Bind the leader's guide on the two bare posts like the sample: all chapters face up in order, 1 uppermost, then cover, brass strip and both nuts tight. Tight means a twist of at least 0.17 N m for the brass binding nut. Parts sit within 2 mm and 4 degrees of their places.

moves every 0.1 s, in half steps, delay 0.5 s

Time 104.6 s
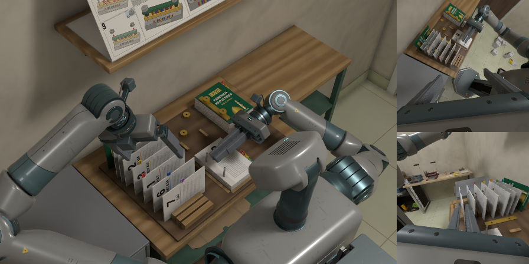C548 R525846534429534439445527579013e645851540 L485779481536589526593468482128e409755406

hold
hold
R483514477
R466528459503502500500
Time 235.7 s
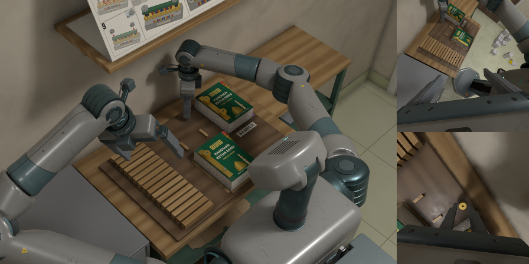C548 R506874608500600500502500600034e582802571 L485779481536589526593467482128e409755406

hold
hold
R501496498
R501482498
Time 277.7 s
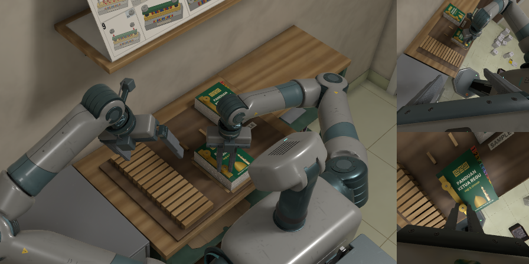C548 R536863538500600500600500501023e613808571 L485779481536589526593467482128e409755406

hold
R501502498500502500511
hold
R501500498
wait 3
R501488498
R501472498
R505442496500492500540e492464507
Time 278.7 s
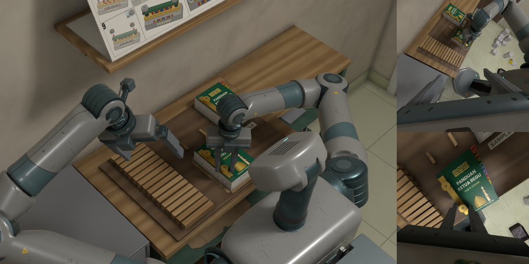C548 R536863538500600500600500500034e613808571 L485779481536589526593467482128e409755406

R512410494500480500540e499440512
R527388488500468500540e509408512
R549384479500460500510e525402507
R571396469500454500500
R591416459500452500500
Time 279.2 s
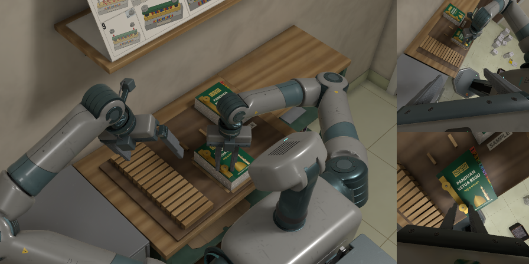C548 R536861538500600500600500500034e613807571 L485779481536589526593467482128e409755406

R586442462498460499500
R558468473500476497500
hold
hold
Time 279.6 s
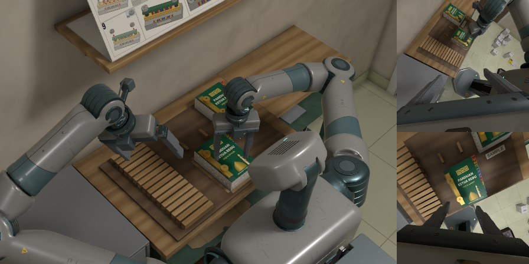C548 R541843536500600500598500518080e614795573 L485779481537589526593467482128e409755406

hold
hold
hold
hold
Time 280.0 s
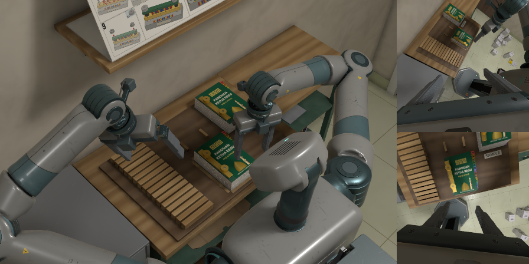C548 R553834531499600500592500538080e624787572 L486779480536589526593467482128e409755406

hold
hold
hold
hold
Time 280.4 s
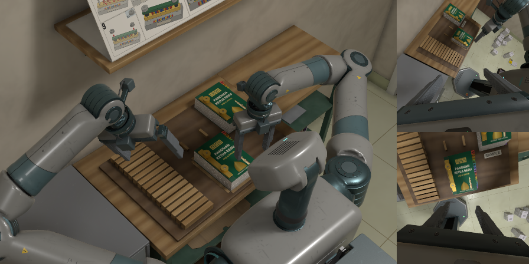C548 R553834531500600500592500538080e624786572 L485779481537589526593467482128e409755406

hold
hold
hold
hold
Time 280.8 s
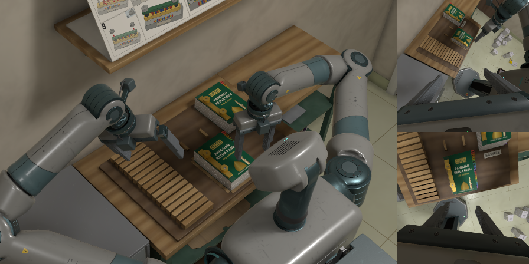C548 R554834531500600500592500538080e624786572 L485779481536589526593467482128e409755406

hold
hold
hold
hold
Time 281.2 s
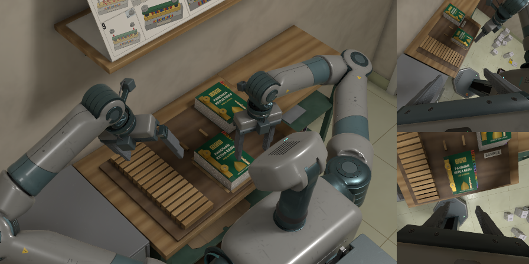C548 R554834531500600500592500538080e624786572 L485779481536589526593467482128e409755406

done
